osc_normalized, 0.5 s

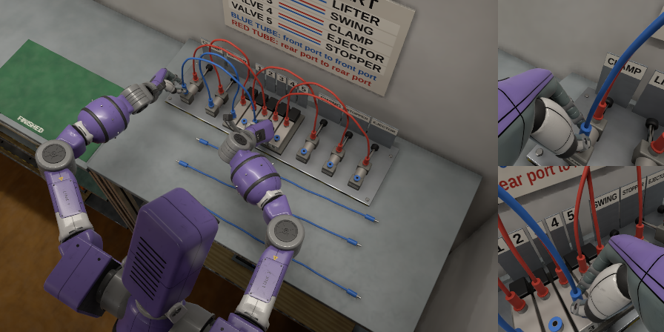R 710 122 91, 44 52 -73, 71 -70 -7, 1, tips 12 36 124, 16 59 126, 6 45 63, -11 43 56. L 710 395 91, 47 -48 -74, -70 -71 1, 1, tips 11 -35 124, 16 -57 127, 7 -45 63, -10 -43 56. Base. Camera 16 -322 1482, 36 25 -90, 52 -86 -3

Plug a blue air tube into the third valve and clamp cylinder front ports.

[0.004, 0.006, -0.096, 0.000, 0.000, 0.000, 1.00, 0.010, 0.059, -0.032, 0.012, -0.061, -0.035, 0.000, 0.000, 0.000, 0.000, 0.000, 0.000, 0.005, -0.002, -0.092, 0.000, 0.000, 0.000, 1.00, 0.020, -0.060, -0.042, 0.015, 0.052, -0.043, 0.000, 0.000, 0.000, 0.000, 0.000, 0.000, 0.000, 0.000, 0.000]
